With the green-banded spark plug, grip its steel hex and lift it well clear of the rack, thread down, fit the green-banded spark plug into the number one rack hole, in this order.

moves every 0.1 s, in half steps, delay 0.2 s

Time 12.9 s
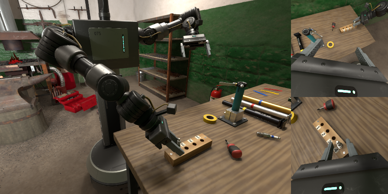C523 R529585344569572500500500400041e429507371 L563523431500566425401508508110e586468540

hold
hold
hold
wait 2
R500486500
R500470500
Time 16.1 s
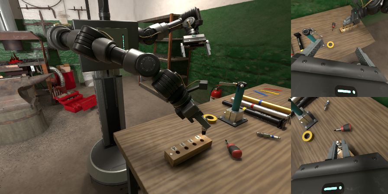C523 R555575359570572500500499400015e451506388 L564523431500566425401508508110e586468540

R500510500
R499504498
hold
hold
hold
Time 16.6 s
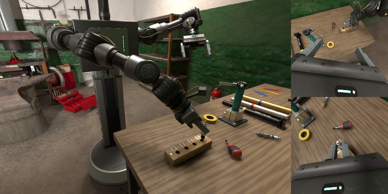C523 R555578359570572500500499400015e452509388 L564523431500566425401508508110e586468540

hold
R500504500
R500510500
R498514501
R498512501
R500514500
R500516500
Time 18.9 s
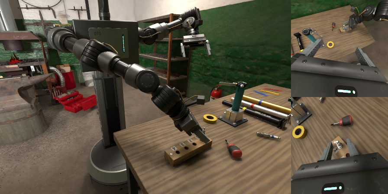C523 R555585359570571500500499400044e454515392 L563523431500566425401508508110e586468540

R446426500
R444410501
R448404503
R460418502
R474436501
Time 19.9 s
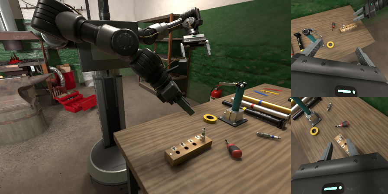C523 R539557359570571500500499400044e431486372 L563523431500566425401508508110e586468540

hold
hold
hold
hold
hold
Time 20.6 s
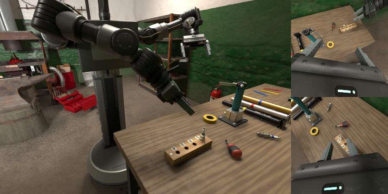C523 R539557359570572500500499400044e431486372 L563523431500566425401508508110e586468540

done
